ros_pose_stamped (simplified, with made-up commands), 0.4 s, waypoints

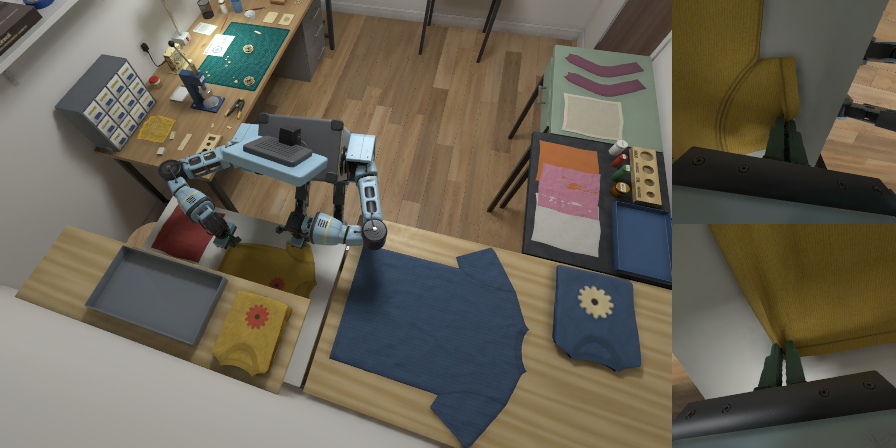R 454 -284 15, -1 0 -100, 99 -12 -1, 7. L 402 37 15, -1 -1 -100, -99 13 1, 4. Base. Camera 948 386 1382, -43 -15 -89, -18 98 -7
right_pose: {position: {x: 0.4536, y: -0.2844, z: 0.0147}, orientation: {x: -0.747, y: -0.665, z: 0.002, w: 0.003}}
right_gripper: {position: 0.0067}
left_pose: {position: {x: 0.4024, y: 0.0365, z: 0.0148}, orientation: {x: 0.661, y: -0.751, z: 0.001, w: 0.006}}
left_gripper: {position: 0.0037}
base: {forward: 0.0000, left: 0.0000, turn_left: 0.000}

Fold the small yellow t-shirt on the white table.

right_pose: {position: {x: 0.4525, y: -0.2851, z: 0.0213}, orientation: {x: -0.747, y: -0.665, z: -0.006, w: 0.007}}
right_gripper: {position: 0.0078}
left_pose: {position: {x: 0.4058, y: 0.0363, z: 0.0293}, orientation: {x: 0.660, y: -0.751, z: 0.007, w: 0.011}}
left_gripper: {position: 0.0000}
